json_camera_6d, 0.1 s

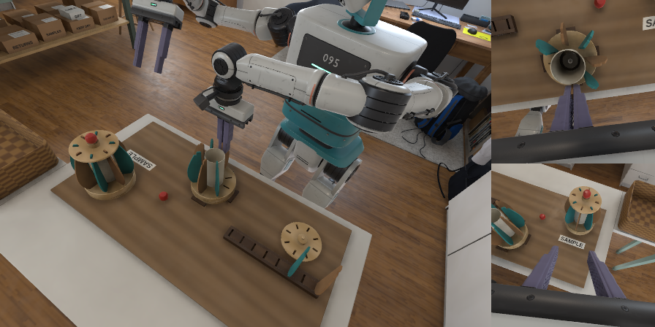R -278 -279 705, -28 93 23, -94 -32 14, 56. L -62 -48 718, -11 66 74, -84 -46 28, 3. Base. Camera 656, 11 -66 -75
{"right": {"position": [-0.278, -0.279, 0.705], "rotation": [-0.199, 0.175, -0.964, -0.939, -0.316, 0.137], "gripper": 0.056}, "left": {"position": [-0.062, -0.048, 0.718], "rotation": [-0.524, 0.598, -0.607, -0.844, -0.459, 0.278], "gripper": 0.003}, "base": [0.000, 0.000, 0.000]}

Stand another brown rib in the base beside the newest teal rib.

{"right": {"position": [-0.278, -0.279, 0.704], "rotation": [-0.199, 0.175, -0.964, -0.939, -0.316, 0.137], "gripper": 0.056}, "left": {"position": [-0.062, -0.047, 0.718], "rotation": [-0.525, 0.597, -0.607, -0.844, -0.459, 0.278], "gripper": 0.015}, "base": [0.000, 0.000, 0.000]}
